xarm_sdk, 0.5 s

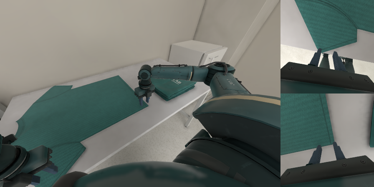R 433 -307 43, 1 0 -100, -1 -100 0, 38. L 329 174 66, 1 0 -100, -1 -100 0, 38. Base. Head -34 40. Camera 99 -48 471, 63 -43 -65, -56 -83 0
right.set_servo_cartesian([433.2, -307.5, 42.9, 179.8, -0.5, -0.7])
right.set_gripper_position(291)
left.set_servo_cartesian([328.8, 174.0, 65.7, 179.7, -0.3, -0.5])
left.set_gripper_position(292)
base.move(0.0, 0.0, 0.0)
head.move(-34.4, 40.2)

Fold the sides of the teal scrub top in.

right.set_servo_cartesian([434.9, -306.2, 34.7, 179.8, -0.6, -0.8])
left.set_servo_cartesian([324.7, 179.8, 35.5, 179.8, -0.3, -0.5])
base.move(0.0, 0.3, 0.0)
